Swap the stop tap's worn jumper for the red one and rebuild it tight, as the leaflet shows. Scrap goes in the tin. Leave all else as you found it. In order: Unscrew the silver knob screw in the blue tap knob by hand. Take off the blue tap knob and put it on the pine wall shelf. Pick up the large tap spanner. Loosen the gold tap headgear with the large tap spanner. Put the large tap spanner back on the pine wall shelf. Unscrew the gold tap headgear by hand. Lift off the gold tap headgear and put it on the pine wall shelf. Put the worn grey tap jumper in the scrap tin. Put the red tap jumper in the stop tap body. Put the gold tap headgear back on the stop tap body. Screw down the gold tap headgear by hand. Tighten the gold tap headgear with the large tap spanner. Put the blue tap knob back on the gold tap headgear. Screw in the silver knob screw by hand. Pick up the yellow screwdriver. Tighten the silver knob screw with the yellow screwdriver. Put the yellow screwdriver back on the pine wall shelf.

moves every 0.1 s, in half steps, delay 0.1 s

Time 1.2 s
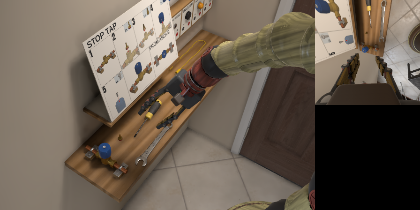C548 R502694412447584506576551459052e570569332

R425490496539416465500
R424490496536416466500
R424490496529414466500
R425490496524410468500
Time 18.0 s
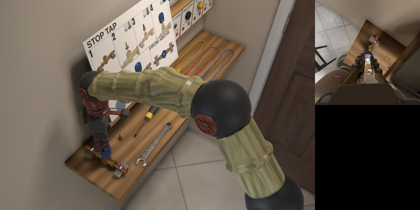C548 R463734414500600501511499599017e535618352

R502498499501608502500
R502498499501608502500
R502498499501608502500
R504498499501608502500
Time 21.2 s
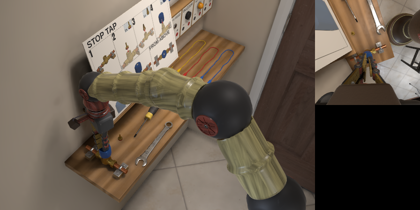C548 R463734414500600502564501423006e535618352

R500498500499392498500
R500498500499392498500
R500500500499392498500
R500500500499392498500
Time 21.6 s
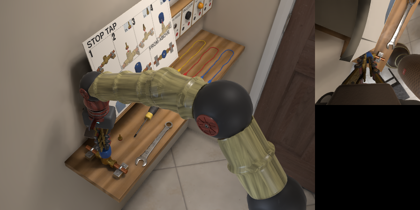C548 R463734414500600502600500501006e535618352

R500500500499392498500
R500500500499392498500
R499500498499394498500
R499500498499394498500
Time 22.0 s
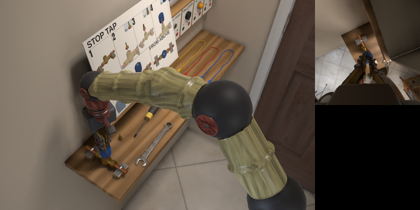C548 R463733414500600502577499564006e535618352

R499500498499392498500
R499500498499392498500
R499500498499392498500
R501500496501392498500
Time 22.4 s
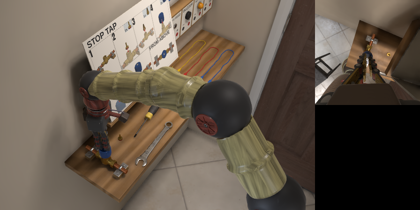C548 R463733414500600501501499600006e535619352

R501500496501392498500
R501500496499392498500
R501500496499392498500
R501500496499400498511
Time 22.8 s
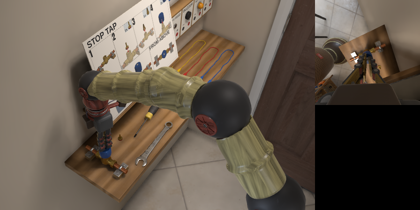C548 R462733414500600501430499572006e535619352

R503500497500436500500
R503500497500474500500
hold
hold
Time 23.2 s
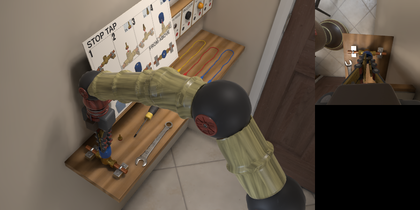C548 R462733414500600502412499548007e535619352

hold
hold
hold
hold
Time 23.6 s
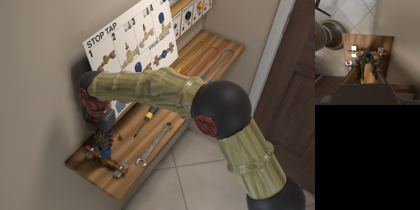C548 R462733414500600502412500548017e535619352

hold
R501500498500544500500
R502498499501588502500
R502498499501610502500
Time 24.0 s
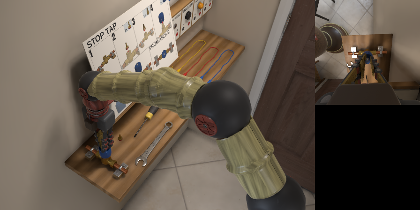C548 R462734414501600501424500564017e535619352

R504498499501610502500
R503498497501608502500
R501498498501608502500
R502498499501608502500
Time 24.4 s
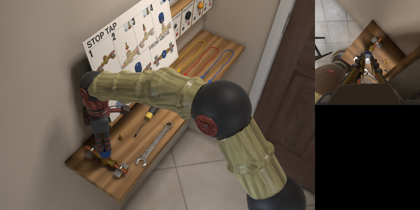C548 R463734414500600502492498600017e535619352

R502498499501608502500
R502498499501608502500
R502498499501608502500
R502498499501608502500
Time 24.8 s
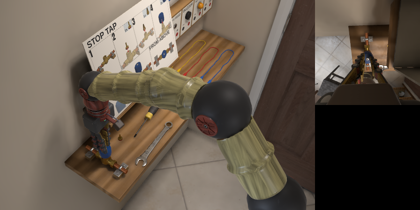C548 R463734414500600502571499570017e535619352

R504498499501608502500
R504498499501608502500
R501498498501608502500
R501498498501608502500
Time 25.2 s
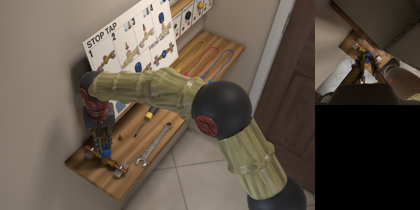C548 R463734414500600502600500499017e535619352

R502498499501608502500
R502498499501608502500
R502498499501606502500
R501498498501606502500
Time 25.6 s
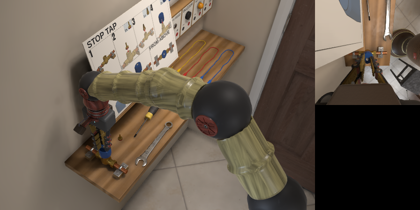C548 R463734414501600501571501430017e535619352

R501498498501608502500
R501498498501608502500
R500498500501608502500
R500498500501608502500
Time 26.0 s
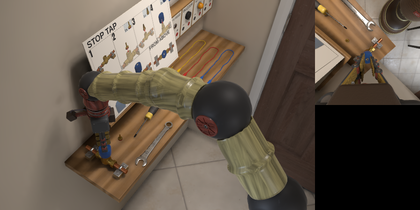C548 R463734414500600501511501401017e535619352

R502500499501600502491
R502500499502564501500
R502500499502526501500
hold
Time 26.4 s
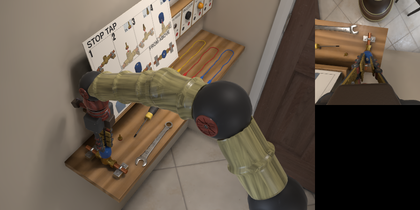C548 R462734414500600502455502411016e535619352

hold
R502498499500498500497
hold
hold
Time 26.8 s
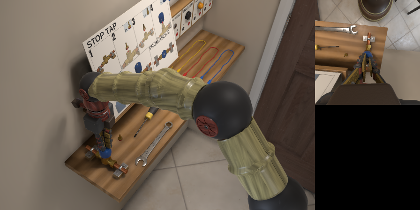C548 R462734414500600502454502411008e535619351

R502498499500492500500
R502498499500456500500
R502498499499418498500
R502498499499398498500
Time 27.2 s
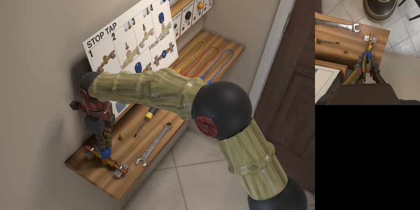C548 R462734414500600502473502404007e535619352

R502498499499392498500
R502498499500392500500
R502498499500392500500
R502498499499392498500
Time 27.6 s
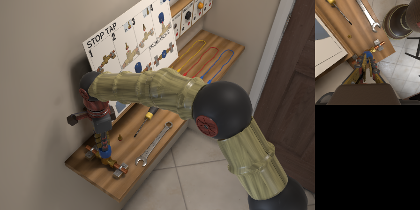C548 R463734414500600501556501417007e535619352

R502498499499392498500
R502498499499392498500
R500498500500392500500
R500498500499392498500
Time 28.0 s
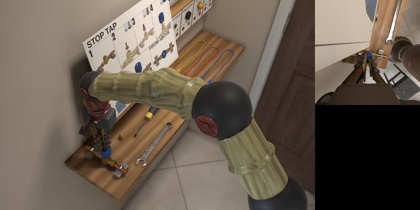C548 R463734414500600501596500472007e535619352

R500498500499392498500
R500498500499392498500
R499498498500392500500
R499498498500392500500
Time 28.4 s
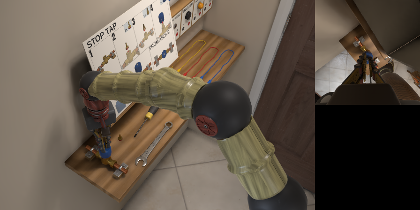C548 R463734414500600501583499556007e535619352

R499498498499392498500
R499498498501392498500
R501498498501392498500
R501498498499392498500
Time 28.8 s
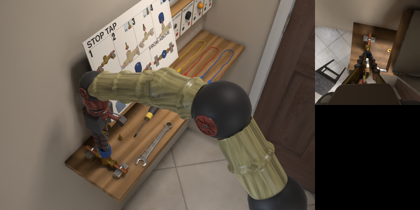C548 R463734414501600502529498596007e535619352

R501498498499392498500
R501498498499394498500
R501498498499394498500
R501498498499392498500
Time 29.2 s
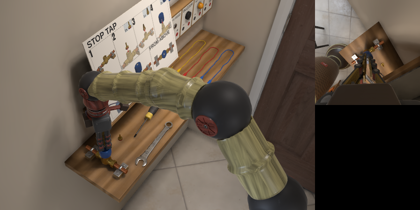C548 R462734414500600502446499584007e535619352

R501500498499398498510
R503500497501436498500
R503500497502474499500
R503500497500496500500
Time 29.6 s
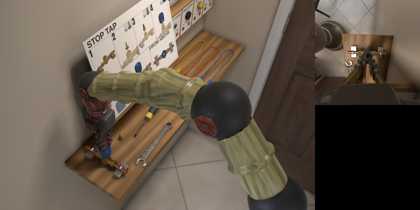C548 R462734414500600502413499549007e535619351

hold
hold
hold
hold
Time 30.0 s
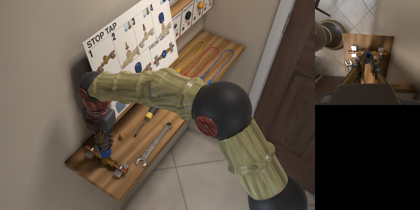C548 R462734414500600502413499549016e535619352

hold
hold
R502498499500544500500
R502498499501588502500
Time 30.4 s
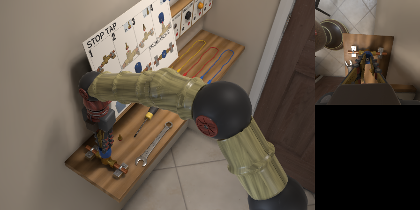C548 R463734414500600502414499551016e535619352

R502498499501608502500
R502496499501608502500
R502496499501608502500
R502496499501608502500
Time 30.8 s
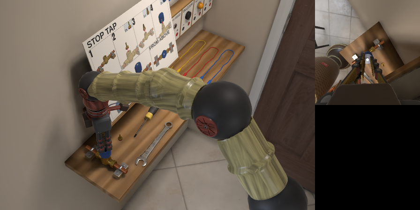C548 R463734414501600502472499596017e535619352

R502496499501608502500
R502496499501608502500
R502496499501608502500
R502496499501608502500
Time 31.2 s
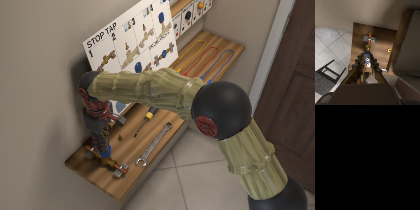C548 R463733414501600502548498588017e535619352

R504496499501608502500
R503496497501608502500
R501496498501608502500
R501496498501608502500
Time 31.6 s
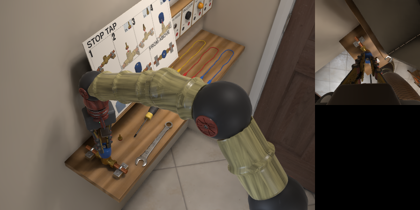C548 R463733414501600502596499528017e535619352

R502498499501606502500
R501498498501606502500
R501496498501608502500
R501496498501608504500
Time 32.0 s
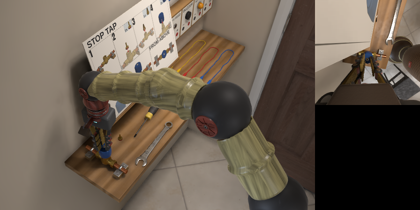C548 R463733414501600501583500445017e535619352

R502496499501608504500
R502496499501608502500
R500496500501608502500
R499498498501608502500
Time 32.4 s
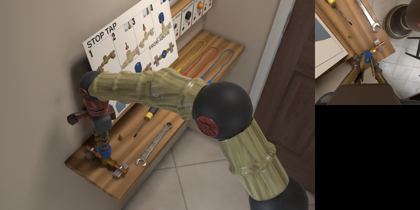C548 R463733414500600502520502402017e535619351

R501498498501608502500
R501498498501600502500
R502498499501564502500
hold
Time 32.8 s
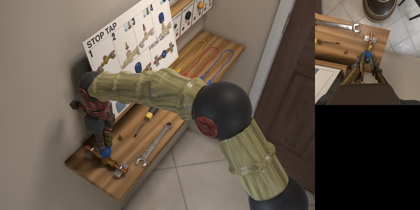C548 R462734414500600502456502410017e535619351

R502498499500504500500
R501498498500500500492
hold
hold
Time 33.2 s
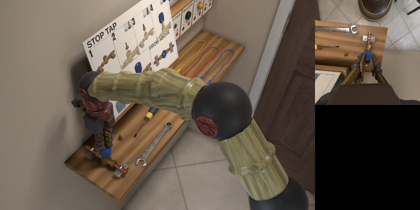C548 R462734414500600502454502411016e535619351

hold
R502496499
R502496499500500500497
hold
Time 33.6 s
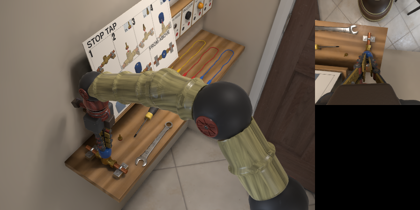C548 R462734414500600502455502411008e535619351

hold
R502496499500492500500
R502496499500456500500
R502496499500418500500
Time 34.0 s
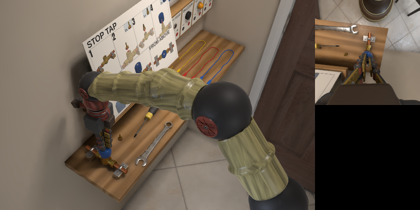C548 R462734414500600501459501409008e535619351

R502496499502398499500
R502496499501392498500
R502496499499392498500
R502496499499392498500
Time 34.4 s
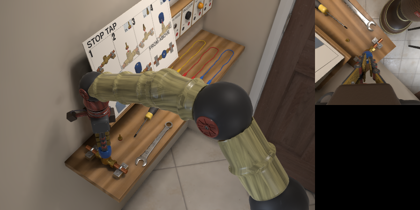C548 R463734414500600502531502405007e535619351

R502496499499392498500
R502496499499392498500
R502496499499392498500
R500496500500392500500
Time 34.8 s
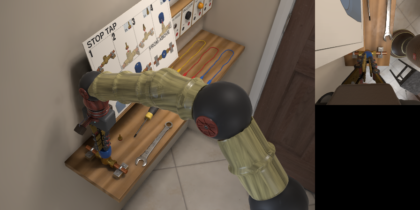C548 R463734414501600501589500454007e535619352

R500496500500392500500
R500496500499392498500
R500498500499392498500
R500498500499392498500
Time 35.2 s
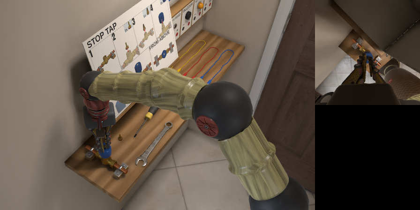C548 R463733414500600501595499530007e535619352

R499498498499394498500
R499498498501392498500
R499498498500392500500
R501498498500392500500
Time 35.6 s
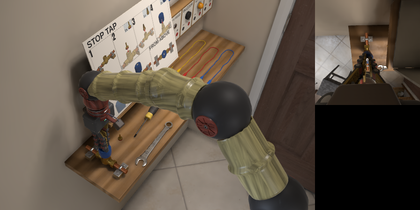C548 R463733414500600502538498592007e535619352

R501498498499392498500
R501498498501392498500
R501498498499392498500
R501498498499392498500
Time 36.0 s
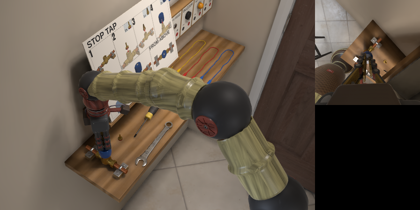C548 R462733414500600502462499593007e535619352

R501498498499392498500
R501498498501400498510
R501498498502436499500
hold
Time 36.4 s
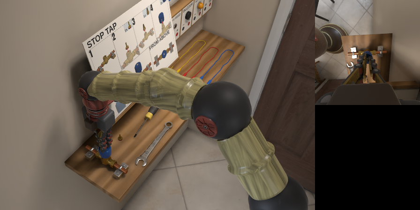C548 R462733414500600502414499550007e535619351

R503498497500496500500
hold
hold
hold
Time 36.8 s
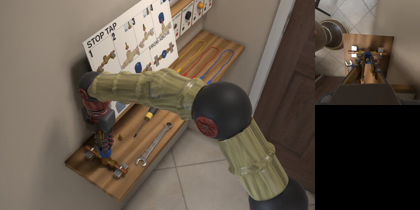C548 R462734414500600502413499549017e535619351

hold
R502496501500544500500
R502496501501586502500
R500496500501606502500
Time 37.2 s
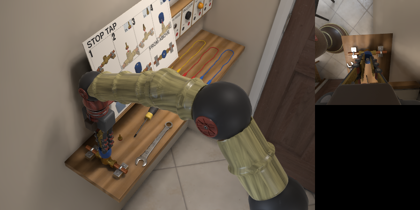C548 R463733414501600502424499565017e535619351

R501494498501608502500
R502496499501608502500
R504496499501608502500
R504496499501608502500
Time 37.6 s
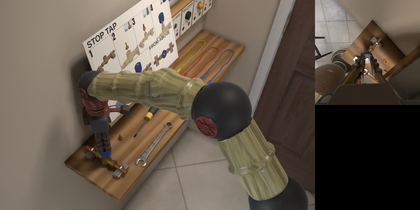C548 R463733414501600502501498600017e535619352

R501496498501608502500
R501496498501608502500
R501498498501608502500
R502496499501608502500
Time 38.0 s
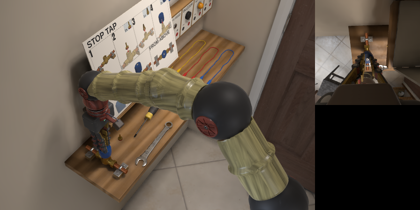C548 R463733414501600502564498577017e535619351

R502496499501608502500
R504496499501608502500
R503498497501606502500
R501498498501606504500
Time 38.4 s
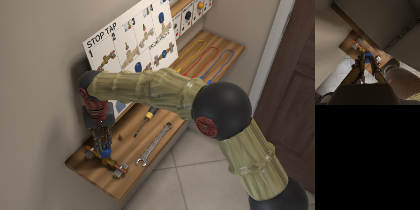C548 R463733414501600502600499509017e535619352

R501496498501608504500
R501496498501608502500
R501496498499608502500
R502498499501608502500
